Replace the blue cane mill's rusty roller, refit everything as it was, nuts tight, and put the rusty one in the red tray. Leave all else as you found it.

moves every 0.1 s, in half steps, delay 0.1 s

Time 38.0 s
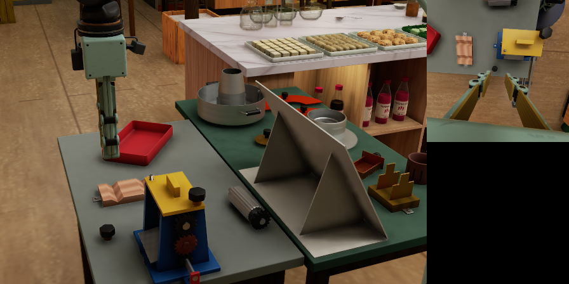C526 R447623505499600500522501402045e539469477

R560416473499538498500
R572430466500538497500
R585446460499538496500
R592470456498536497500
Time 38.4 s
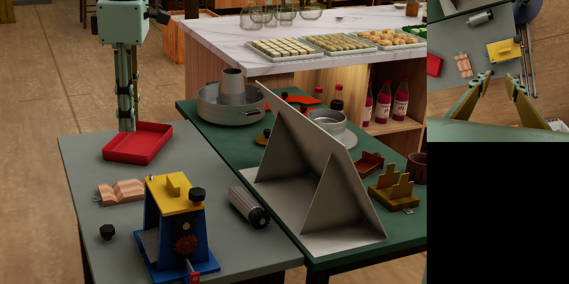C526 R464607497498600501490501400045e556456471

R597492456498538497500
R598510454496538495500
R594528455498538494500
R581552462498538494500
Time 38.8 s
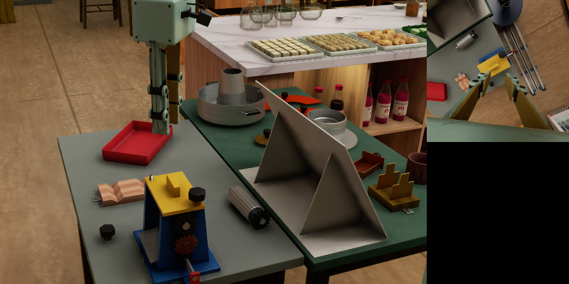C526 R482609489498600501466500406045e571448465

R566574468498538497500
R543594481498536497500
R526600488498534497500
R509598496498524497500
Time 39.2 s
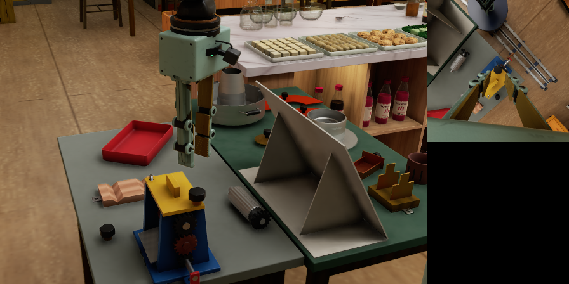C526 R492627485499600500442500419045e565451466

R503586500499512498500
R500566500
R500546500
R502522499
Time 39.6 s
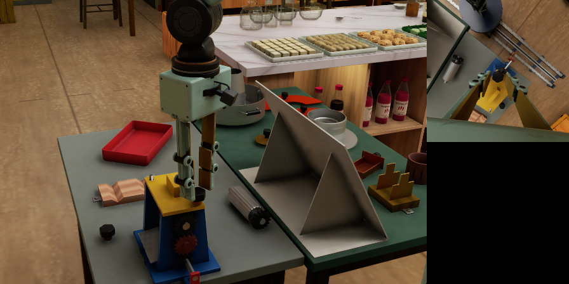C526 R492642484500600500437500422045e553458469

hold
hold
R500500500500500500476
hold
